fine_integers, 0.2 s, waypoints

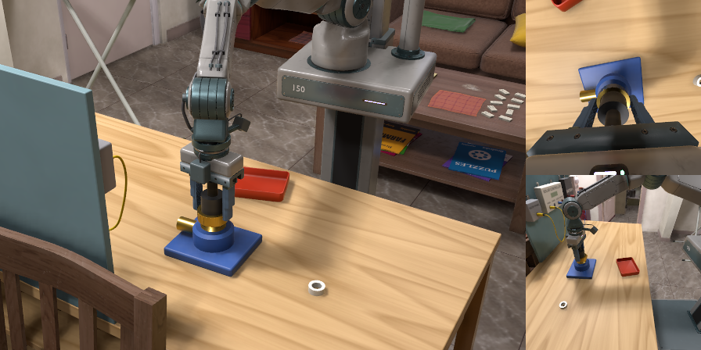R 728 -24 96, 0 0 -100, 14 99 0, 58. Base. Camera 1674 485 787, -80 -34 -50, -40 92 1
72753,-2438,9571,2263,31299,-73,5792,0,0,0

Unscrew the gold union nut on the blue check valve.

72604,-2471,9372,2320,31327,-70,4781,-15,0,-4
